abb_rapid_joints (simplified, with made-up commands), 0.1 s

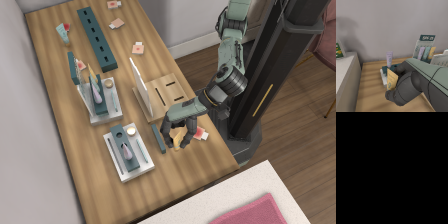R joints -85 -3 116 -38 -83 94, 250 466 138, 6 51 -86, 100 -9 2, 17, tips 20 38 149, 31 74 150, 8 73 150, -13 52 68. Torso joints 717. Base. Camera 249 795 934, 5 -48 -88, -100 -10 0
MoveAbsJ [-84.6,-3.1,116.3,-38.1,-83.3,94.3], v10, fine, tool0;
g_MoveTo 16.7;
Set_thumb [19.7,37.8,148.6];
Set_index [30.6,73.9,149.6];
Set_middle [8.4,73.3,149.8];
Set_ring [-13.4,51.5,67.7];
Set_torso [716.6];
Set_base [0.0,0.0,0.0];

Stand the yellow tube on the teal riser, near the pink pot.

MoveAbsJ [-75.5,-5.5,121.8,-27.5,-76.2,77.8], v500, fine, tool0;
g_MoveTo 1.9;
Set_thumb [21.3,49.6,145.6];
Set_index [29.8,68.8,148.1];
Set_middle [8.0,67.4,147.2];
Set_ring [-13.4,51.2,68.0];
Set_base [-0.2,0.0,0.0];
